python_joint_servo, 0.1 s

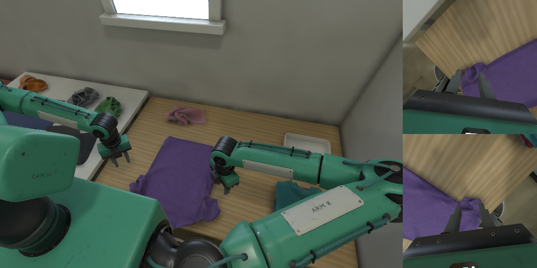R joints 100 56 -116 135 84 -75 122, 383 -230 139, -7 -1 -100, -69 -73 5, 38. L joints 100 50 -116 134 86 -74 127, 384 197 140, -7 1 -100, 69 -73 -6, 37. Torso joints 626. Base. Camera 35 -288 871, 60 22 -77, 28 -96 -5
right.servo_j([1.739, 0.978, -2.029, 2.356, 1.472, -1.301, 2.122])
right.gripper.move(0.038)
left.servo_j([1.741, 0.869, -2.021, 2.340, 1.494, -1.283, 2.208])
left.gripper.move(0.037)
torso.move(0.626)
base.move(0.000, 0.000, 0.000)

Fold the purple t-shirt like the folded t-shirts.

right.servo_j([1.730, 0.908, -2.015, 2.250, 1.496, -1.288, 1.988])
left.servo_j([1.731, 0.802, -2.006, 2.226, 1.523, -1.269, 2.052])
left.gripper.move(0.040)
